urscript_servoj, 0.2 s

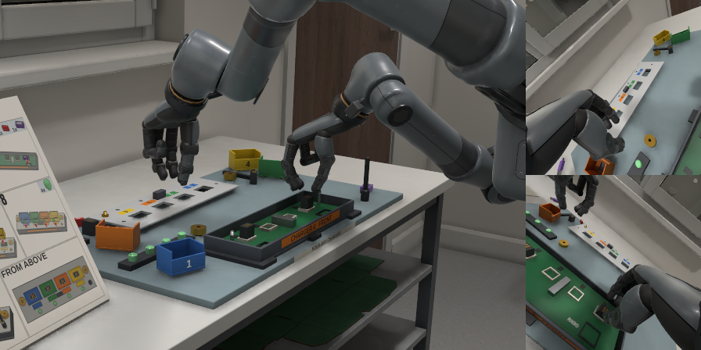R joints 22 24 -43 129 5 -100 54, 484 -44 72, 1 4 -100, 100 4 2, 20, tips 17 29 123, 25 66 124, 6 65 124, -13 42 57. L joints 116 72 -129 115 77 -24 48, 612 175 118, -1 -1 -100, -90 43 1, 26, tips 17 -25 123, 25 -68 125, 6 -68 124, -13 -40 67. Torso joints 514. Base. Camera -139 1297 476, 45 -85 -26, -88 -48 4
servoj([0.3926, 0.4135, -0.7529, 2.2477, 0.0906, -1.7528, 0.9485]) # right
rq_move(203) # right
set_thumb([0.017, 0.029, 0.123]) # right
set_index([0.025, 0.066, 0.124]) # right
set_middle([0.006, 0.065, 0.124]) # right
set_ring([-0.013, 0.042, 0.057]) # right
servoj([2.0238, 1.2551, -2.2494, 2.0018, 1.3452, -0.4164, 0.8458]) # left
rq_move(186) # left
set_thumb([0.017, -0.025, 0.123]) # left
set_index([0.025, -0.068, 0.125]) # left
set_middle([0.006, -0.068, 0.124]) # left
set_ring([-0.013, -0.040, 0.067]) # left
set_torso([0.514])
set_base([0.000, 0.000, 0.0000])

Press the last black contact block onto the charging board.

servoj([0.4079, 0.4471, -0.6669, 2.2190, 0.1851, -1.6981, 0.8610]) # right
rq_move(188) # right
set_thumb([0.017, 0.026, 0.123]) # right
set_index([0.025, 0.068, 0.124]) # right
set_middle([0.006, 0.068, 0.124]) # right
set_ring([-0.013, 0.041, 0.063]) # right
servoj([1.9097, 1.2550, -2.1211, 1.9866, 1.1157, -0.6308, 1.2517]) # left
set_thumb([0.017, -0.026, 0.123]) # left
set_middle([0.006, -0.067, 0.124]) # left
set_torso([0.513])
set_base([0.000, 0.000, -0.0003])
